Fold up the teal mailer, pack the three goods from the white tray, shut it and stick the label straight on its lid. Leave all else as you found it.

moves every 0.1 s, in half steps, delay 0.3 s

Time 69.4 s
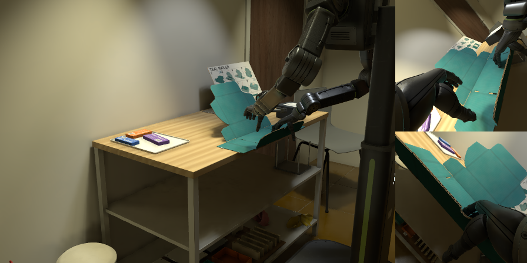C516 R596635695493600504415492553081t513489603i518589604m503591604r489590602l476588586e690569691 L559609657489591540518542411068t513500605i518420605m504419605r490418602l476417589e577539559

R501512502 L528564514509480500500
L524570523
Rm501497502 L516560525
L510544522
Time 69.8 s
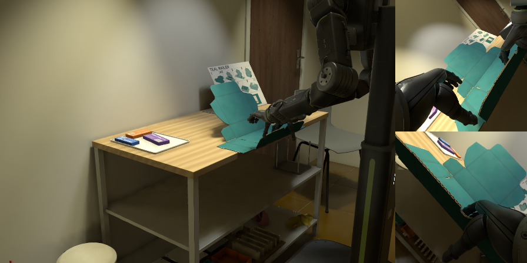C516 R596635695493600504415492553081t513490603i518589604m503591604r489590602l476588586e690569691 L563615655479587544536549420072t513503605i518419605m504418605r490418602l476417589e605549560

Rm501497502 L504524516
Rm501497502
hold
Rm501497502
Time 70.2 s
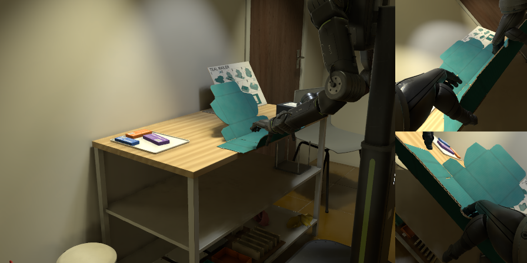C516 R596635695493600505416491553081t513490603i518589604m503591605r489590602l476588586e690569691 L566624659478586545538550422072t513503605i518419605m504418605r490418602l476417589e615556569

hold
Rm501496502
hold
L496500502
L495502503
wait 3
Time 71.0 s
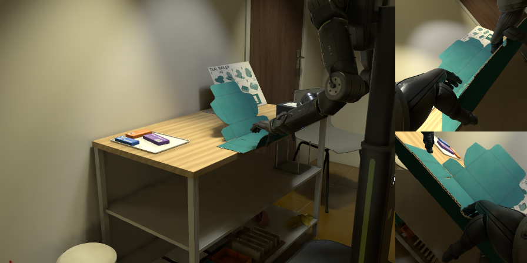C516 R596635695493600505416491553081t513490603i518589604m503590605r489590602l476588586e690569691 L566625660478587545538550422072t513503605i518419605m504418605r490418602l476417589e615557570

R501512506495490491500t500506501i500498501m501495502r500498500l500499501
R501512511494480489500t500509501i500495501m500494501r500495500l500497502
R500510516494468485500r500495500
R499510519493460483500t500501500i500494500m501494500r500495500l500497502
R500510521492454481500i500494500m501493501r500495500l500497502
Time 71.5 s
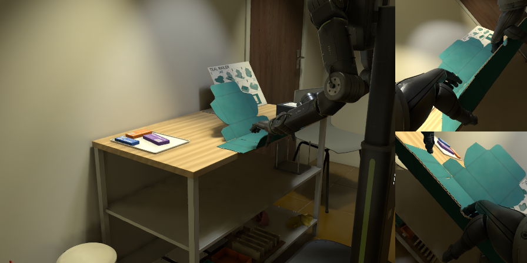C516 R596635695493600505415492552081t513491604i518589604m503590605r489589602l476588586e690569691 L566625660478586545538550422072t513503605i518419605m504418605r490418602l476417589e614557570

R503510521492452481500t500503500i500499500m502498501r500494500l501495502
R503510521494452481500t500511501i500496502m502497502
R504510520494452481500l500498501
R503512519494458481500t500509501i500494501m501497502r500497500l499499500
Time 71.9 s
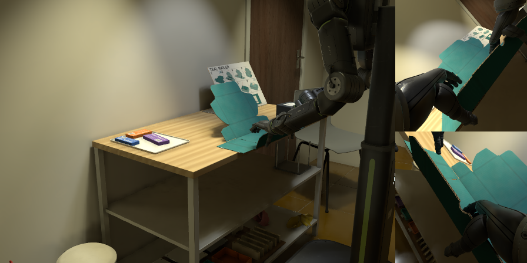C516 R596634697498600503406497534075t513496604i518584605m502585604r489583602l476584588e689568702 L566625660478587545538550422072t513503605i518419605m504418605r490418602l476417589e614557570

R503514514495466482500t499506500i500493500m501497501
Rl500499500
R506516506497490490500t499503499i501492501m501498501r500498500l500499501
Rt500503499i501491501m501497501r500496500l500497501
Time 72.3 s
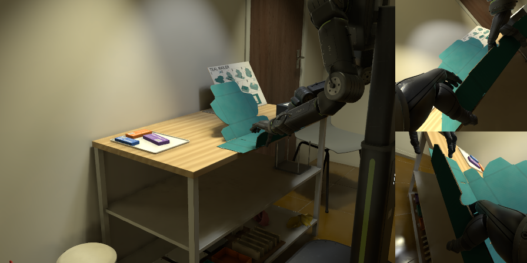C516 R596633700504600501400504507064t513506605i517584606m502582604r489578602l477578591e686565717 L566625660478587545538550422072t513503605i518419605m504418605r490418602l476417589e615557570

Rm501496501r500496500l500496501
R509516500500498491500t499500500r500496500l500496501
Rt499499500l500498500
Rt499498500
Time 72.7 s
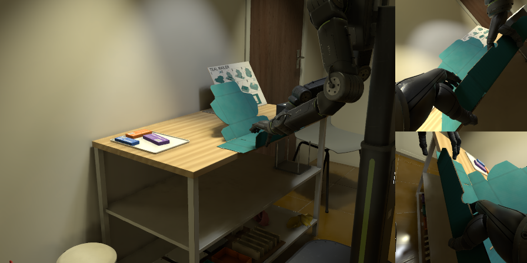C516 R595633701506600501400506499057t513511605i517582605m503579604r489575602l477576591e684564721 L566625660478587545538550422072t513503605i518419605m504418605r490418602l476417589e615557570

Rt500498500 L499500503
Rt500498500 L491500512
Ri500493501 L478502523
L464506538497500499500
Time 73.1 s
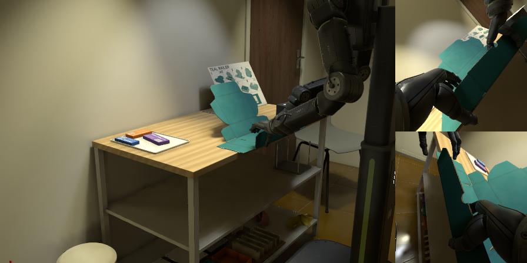C516 R595633701506600501400506498057t513511604i517582604m503579604r490571602l477572592e684564722 L566625660478587545538550422072t513503605i518419605m504418605r490418602l476417589e614557570

R510516501t500499500 L451506552495500498500
L448506563493500495500
L450504568489500492500
L463504575489500488500
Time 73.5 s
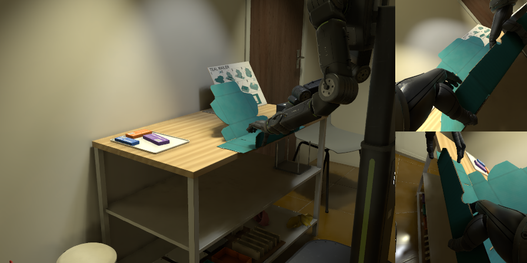C516 R595633701506600501400506498059t513509604i517582604m503579604r490571602l477572592e684564722 L562626664478587545538550422072t513503605i518419605m504418605r490418602l476417589e611559572

L478504578487500484500
L500506580489500479500
L519506576488502477500t500498500
L540504565489502479500t500497500
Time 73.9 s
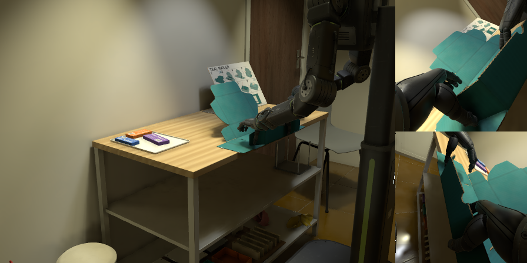C516 R595633702506600501400506498059t513509604i517582604m503579604r490571602l477572592e684564722 L554627675483590539541543419073t513504604i518419605m504418605r490418602l476417589e597561578

L555504552490502482500
L566502533
L566500517e526510506
L553500505t502499501e528508496
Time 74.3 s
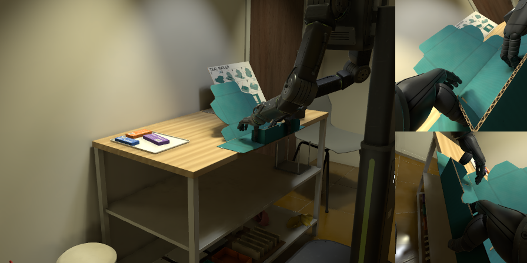C516 R595633702506600500400506498059t513509604i517582604m503578604r490571602l477572592e684564722 L558628687494594533545532416073t512504604i518419605m504418605r490418602l476417589e584562587

L535500502e519504497
Le512504498
L503500501t501501500
L479500500
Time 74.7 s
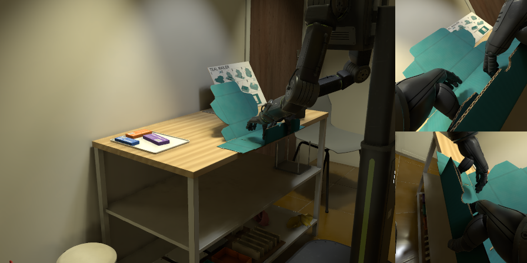C516 R595633702506600501400506498059t513508604i517582604m503579604r490571602l477572592e684564722 L568628690498595531545529416071t512502605i518419605m504418605r490418602l476417589e587563589

L458498493
L434496474504500507500t500502500
L422496453506500515500
L426494435507498517500
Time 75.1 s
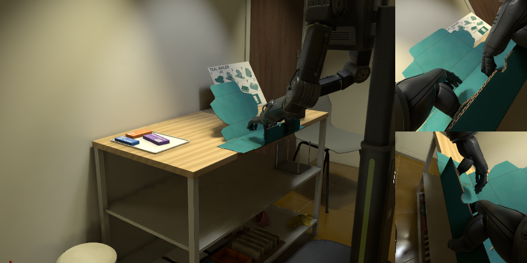C516 R595633702506600501400506498059t513508604i517582604m503579604r490571602l477572592e684564722 L567629690498595531545529416071t513502605i518419605m504418605r490418602l476417589e588564589

L438496431501498511500t499500500
L450498441491498496500
L453502455481500481500
L455504463473500471500
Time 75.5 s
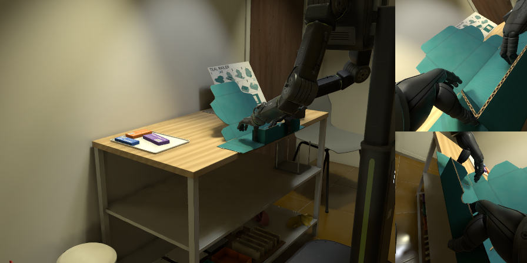C516 R595633702506600501400506498059t513508604i517582604m503579604r490571602l477572592e684564722 L555628682491594534543535417073t513504605i518419605m504418605r490418602l476417589e584561585

L454506466468500467500
L456506465468500465500
L457506462468500465500
L457506462468500463500
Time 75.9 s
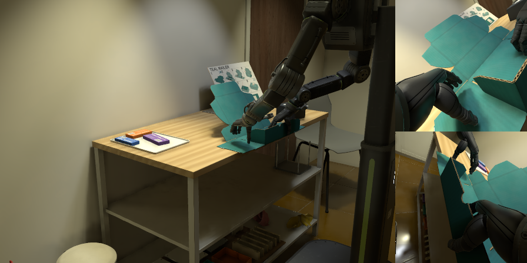C516 R595633702506600501400506498059t513508604i517582604m503579604r490571602l477572592e684564722 L547628674501597525546521414072t512503605i518419605m504418605r490418602l476418589e572553581

L459506463468500463500
L459504466470500466500
L457502467471500472500
L457500471474500478500e457448567
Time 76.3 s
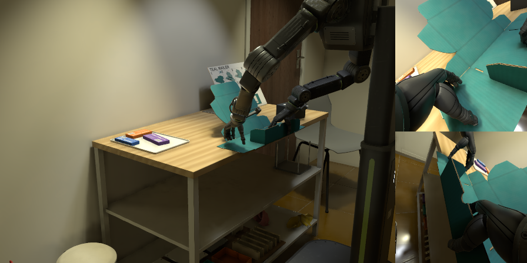C516 R595633702506600501400506498059t513508604i517582604m503579604r490571602l477572592e684564722 L541630668521597507548496412072t512503605i518419605m504418605r490418602l476418589e552540587

L463500479478500480500e482480542
L468502492483500482500
L463506516r498499501
L452508542m498499500
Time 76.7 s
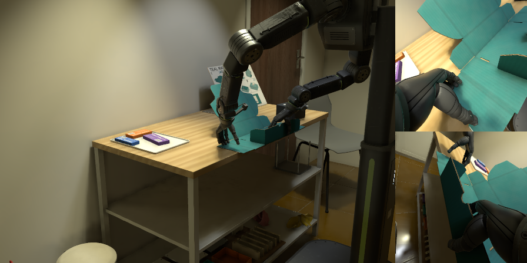C516 R595633702506600500400506498059t513508604i517582604m503579604r490571602l477572592e684564722 L534630662537593492546475415072t512503605i518419605m504419605r491418602l476418589e540527599

R509516500 L440510569
L453512585m498496500r497491500
L496512589m500498500r497493499
L534514579m500497500r497490499
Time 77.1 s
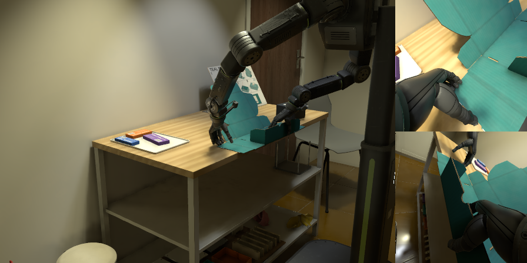C516 R595633702506600501400506498060t513508604i517583604m503579604r490571602l477572592e684564722 L527630664542590488544468416071t512503605i518419605m504422605r491424603l476418589e540528604

L553516564m500495500r498487499e508506548
L554512541r499486499e500498530
L546502514499502498500m500493500r499483499
L545492491500502500500m501493501r500482499
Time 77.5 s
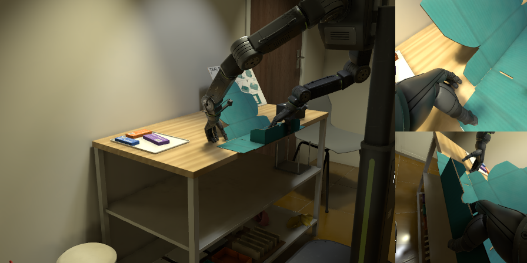C516 R595633702506600501400506498060t513508604i517582604m503579604r490571602l477572592e684564722 L525630678542590488545468417071t512503605i518419605m503422605r489427602l476418589e542533617

L549480478501502506500
L558474473503500510500m500501500r501489498e474446469
L566470480507500512500m500503500r501502500
L570472491510498515500m500503500r501508501
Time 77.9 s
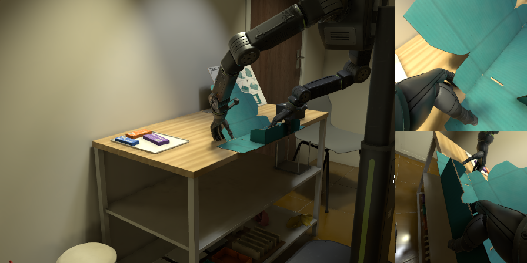C516 R595633702506600500400506498059t513508604i517582604m503579604r490571602l477572592e684564722 L531630680540591489546470416074t512503605i518418605m503415605r488414602l476417589e541530618

L567476502510496519500m500502500r501509501
L564482518514496526500
L563488532515496533500
L561498549514494529500i500500501
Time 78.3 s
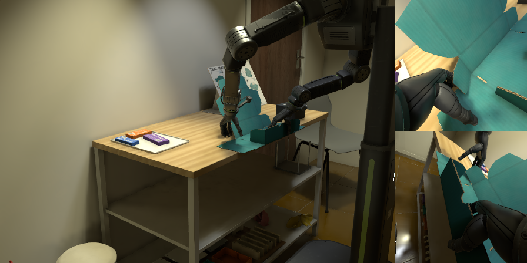C516 R595633702506600500400506498059t513508604i517582604m503578604r490571602l477572592e684564722 L541625677532594492549476416073t512503605i517418605m503417605r489414602l476417589e538524611

L554506562512492523500
L542516568507488512500
L530524568503486505500i501500500
L518524554499488503500i501498500
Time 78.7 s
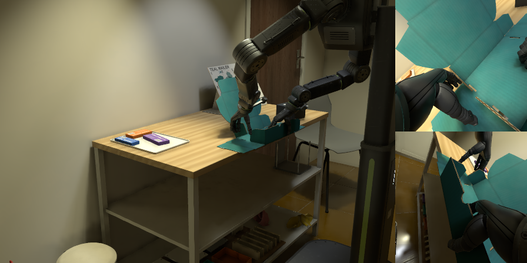C516 R595633702506600500400506498059t513508604i517582604m503578604r490571602l477572592e684564722 L550624682516599500554491416072t512503605i517418606m503418605r490417602l476417589e544534602

L508518536t501492501i501502500m500503500e510518540
Lt501484502i500506501m500505500
L500502504500500500500t501480501i500509501m500506500
L496490480500504500500t500487500m500503500
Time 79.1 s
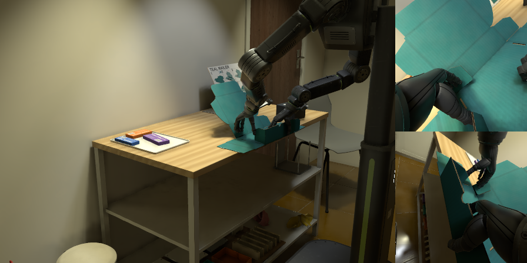C516 R595633702506600500400506498059t513508604i517582604m503578604r490571602l477572592e684564722 L555627693512599503560495421072t512503605i517419606m503418605r490417602l476417589e550543609

L490480453501510497500t500513498i500493498m500496500
L471476429497516490500i501489497
L452478419492516481500i501488497
L441468425488512474500i500495499e448412467
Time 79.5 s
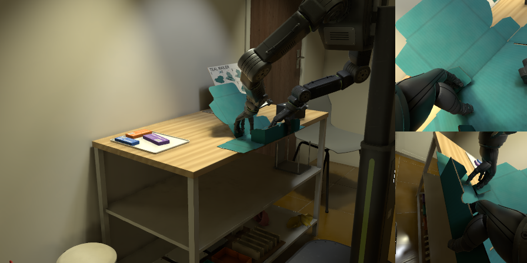C516 R595633702506600500400506498059t513508604i517582604m503578604r490571602l477572592e684564722 L554627693512599503560495420047t513485606i517428607m503424605r490417602l476417589e550543611

L446452434488506474500i500500501e448402476
L475424450491504480500i500503501e460408467
L511404462e476424452
L549406478499508498500e489448451
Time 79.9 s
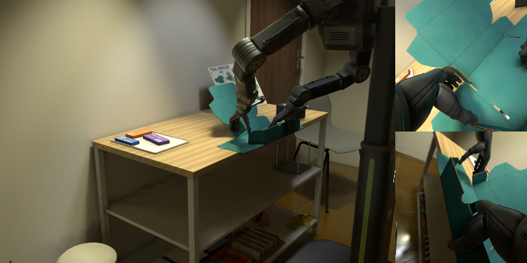C516 R595633702506600500400506498059t513508604i517582604m503578604r490571602l477572592e684564722 L547623680522597498552486416072t513502605i518415604m503419605r490417602l476418589e543534602

L576424493503514505500e500478466
L590452510504526512500
L594476522507534517500
L594492531509540520500
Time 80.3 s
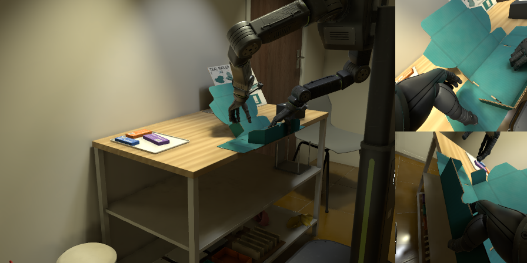C516 R595633702506600500400506498059t513508604i517582604m503578604r490571602l477572592e684564722 L549608673527596495549481415072t513503605i518419605m503419605r490417602l476417589e538520595

L594498531511542521500
L594498531511542521500
L593498529511542521500
L582498526510538519500e507528542
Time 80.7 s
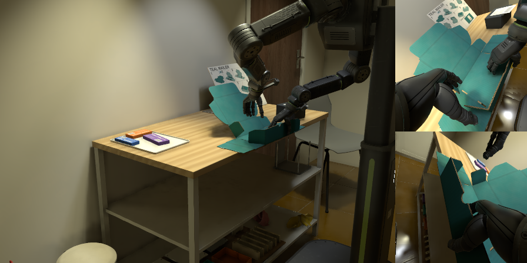C516 R595633702506600500400506498059t513508604i517582604m503578604r490571602l477572592e684564722 L564604676516599495533489406072t513503605i518419605m503419605r490417602l476417589e539522595

L569500522509532516500e505522538
L546500514505520509500e504514528
hold
hold
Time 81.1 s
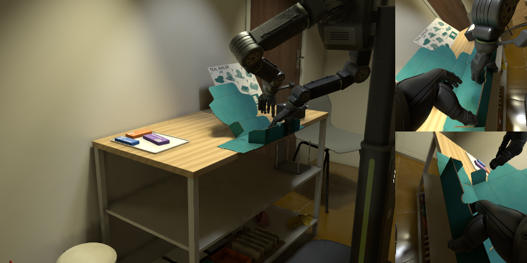C516 R595633702506600500400506498059t513508604i517582604m503578604r490571602l477572592e684564722 L579604681503600499510498401072t513503605i518419605m503419605r490417602l476417589e541529601

hold
L500500500500500500500
hold
L501498502
L501510502498500501500t500498500i500501500m500501500r500502500l500502501
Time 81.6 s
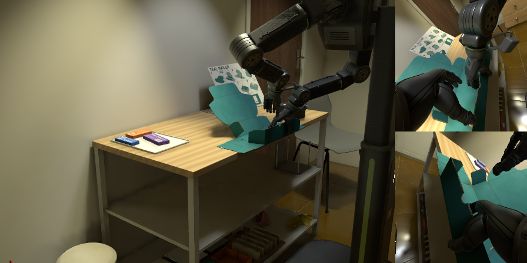C516 R595633702506600500400506498059t513508604i517582604m503578604r490571602l477572592e684564722 L583604682500600500504500400072t513503605i518419605m503419605r490417602l476417589e541530604

L500534504496496500500t500491501i500505501m500503500
L499564507491494500500t500498500i500501500m500501500
L499588510488492499500t500491500i500505500m500503500
L497598511488494499500t499503499i500499499m500499500
L498596508488496499500m500499500e525540539
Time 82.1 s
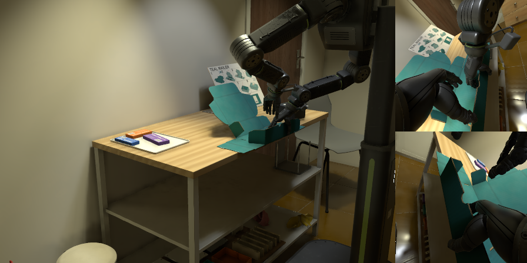C516 R595633702506600500400506498059t513508604i517582604m503578604r490571602l477572592e684564722 L583607683500600499505499400065t513498605i518421606m503420605r490419602l476419589e541531605

L497584506491498500500i500497500m500499500e524532535
L498566505t500503500e520526528
L497552504
L497540504498500501500
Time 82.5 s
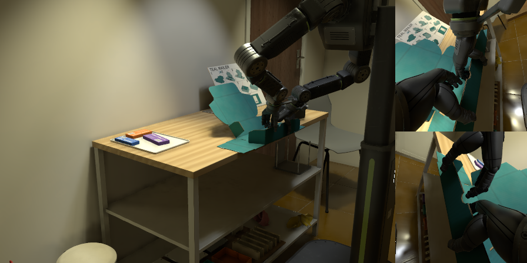C516 R595633702506600500400506498059t513508604i517582604m503578604r490571602l477572592e684564722 L582623684501600491508491401066t512499604i518421605m503420605r490419602l476419590e546539610

L497534504
L499526503
L499524498
hold
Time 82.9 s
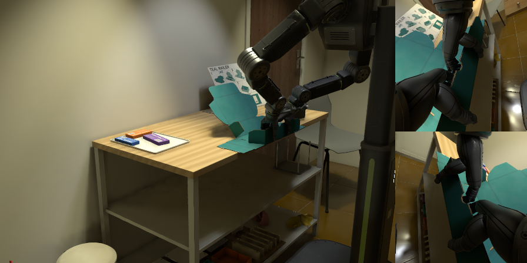C516 R595633702506600500400506498059t513508604i517582604m503578604r490571602l477572592e684564722 L581632685501599490508490401068t512501605i518420605m503420605r490419602l476419590e549543614

Lm500497501
Li500498500
Lm500496501
Li500497500
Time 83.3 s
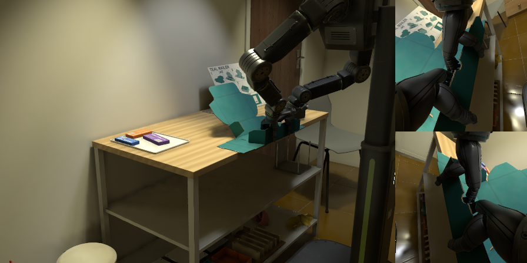C516 R595633701506600501400506498060t513508604i517582604m503579604r490571602l477572592e684564722 L581633685501600493508493401066t512501605i518422605m503423605r490419602l476419590e550544614

R509514500t500499500m501498501l500501500 Lm500495501
R509510500t500495500i501496501m501500501r500505500l500504499
R512502501t500490500i501499501m501502501r500510500l500507498 Lm500494501
R514492501500500496500t500489500i501500501m501503502r500511500l500509497 Li500496499
R518482504499504503500 Lm501493501
R523476513500510513500
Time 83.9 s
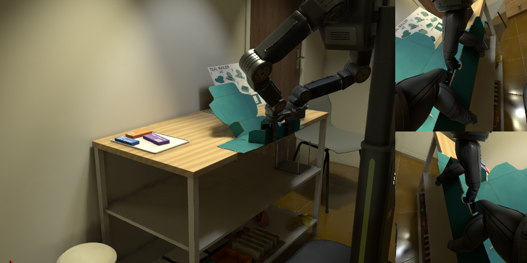C516 R596633701507600501400507498063t513506604i517583604m503580604r489574602l477575591e684564722 L581633685500600493508493401066t513501605i518422606m503423605r490419602l476419590e550544613

R528476521503514523500 Li500495500m500492502
R535480527506518531500 L499520498
R537484530507522537500 Lm500491502
R539486534506524540500
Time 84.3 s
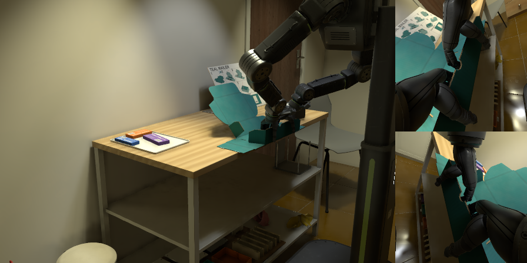C516 R599630702503600501400503502074t513496604i518583605m504583606r489583602l476582589e688563722 L581633685500600493508493401067t513501605i518422605m503422604r490419602l476419590e550544613

R539488534507524542500 Lt500499500
R539488534507522542500 Li500494499m501490501
R539490534506522540500
R541492537507522537500 Lm501489502
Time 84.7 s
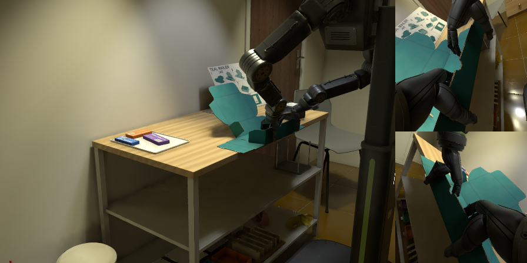C516 R604627707482598505403482514074t513496604i518583605m504583606r489583602l476582589e702562715 L581633685500600493508493401067t513501605i518422606m503422605r490419602l476419590e550544613

R543498541506520533500
R540504544507516526500 Li499494499
R535508543505510518500 Lt500501500i500498500m500488502
R525510537503506510500 Li500503500m500487501
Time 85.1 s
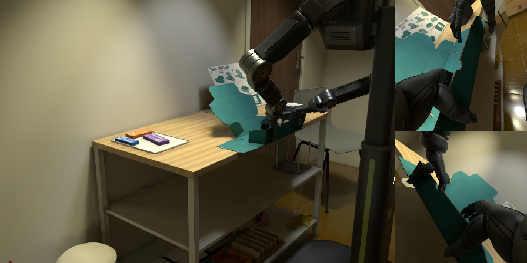C516 R610624713461591512412459525074t513496604i518583605m504583606r489583602l476582589e713561697 L581633685500600493508493401066t513500605i518421606m503422605r490419602l476419590e550544613

R515508528 Li500504501
Li500504500m500486501
hold
R498502505 Lm500485501
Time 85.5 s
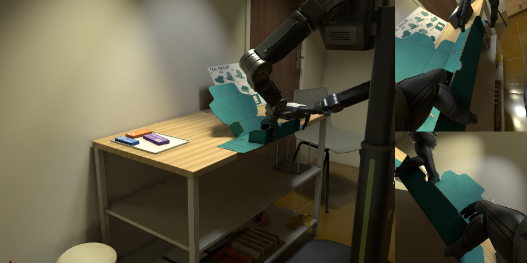C516 R616625719452586517419450529074t513496604i518583605m504583606r489583602l476582589e713560683 L581633685499600493509493401069t513501604i518418605m504423605r490419602l476419590e550544614

Lt500499500
Li500502501m500484501
hold
Lm499483501
R497502504
R496504505 Lt499500500
hold
Li501503500
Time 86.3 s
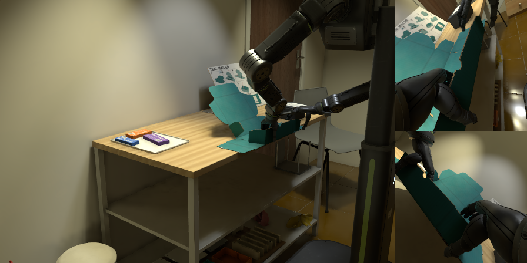C516 R616625721452586517419449529074t513496604i518583605m504583606r489583602l476582589e713560683 L581633685500600493509493401067t513501604i517420606m504422605r490419602l476419590e550544614

hold
Lm499482500
Rt500501500i500499500m500499500r500499500
R489502513499500498500l500499501
R477504524
R457504539497500495500l501500500
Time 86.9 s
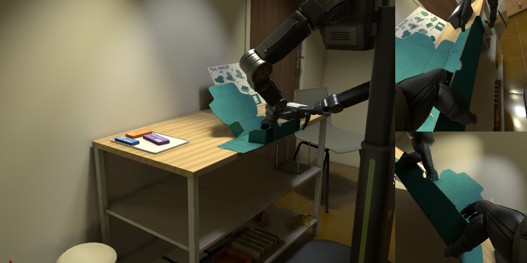C516 R616626721452586517419449529074t513496604i518583605m504583606r489583602l476582589e713560684 L581633685500600493509493401067t512501604i518421605m503422605r490419602l476419590e550544614

R439504547495500491500l500501500
R425504545491500487500 Lt501500500m500482500
R417504531488500486500
R414506510482500484500e440504617 Lm500481500
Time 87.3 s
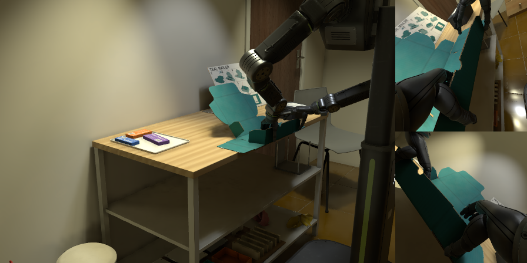C516 R612626725454587517418451529072t513497604i518582605m504582606r489582602l477582589e711561688 L581633685500600493509493401067t512501604i518420605m503422605r490419602l476419590e550544614

R416506488478498485500t499502501e434500604
R429506466478498485500e436500576
R444506446479498486500t500503501e448504538 Lt499499500
R466506432485498490500t501504501e468510499 L499522498492500498500
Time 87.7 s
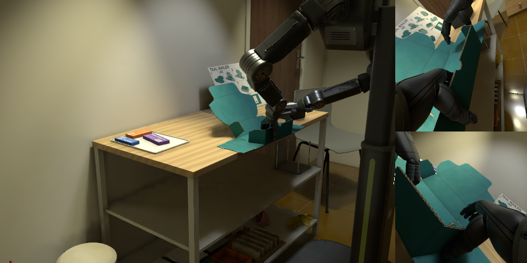C516 R598627728461592510415460533074t513495604i518582605m504582606r489582602l477582589e703564706 L581633685500600493509493401067t513501604i518421605m504422605r490419602l476419590e550544614

R482506430 Lm499480499
R495504444t502502500 Li499501500
R501502463
hold
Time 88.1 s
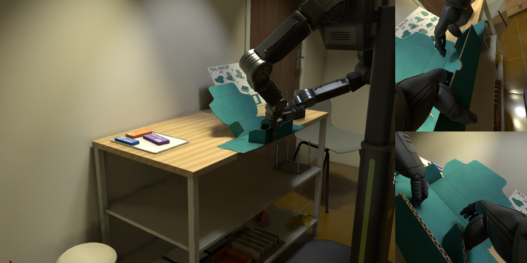C516 R590628719468595499412470536072t511497605i518582605m504582606r489582602l477582589e694565715 L581633685500600493509493401066t513501604i518421605m504422605r490419602l476419590e550544613

hold
R500502521t501499500 Lt500501500i500502501
R502500545t501498500
R514498572506500503500t500498499
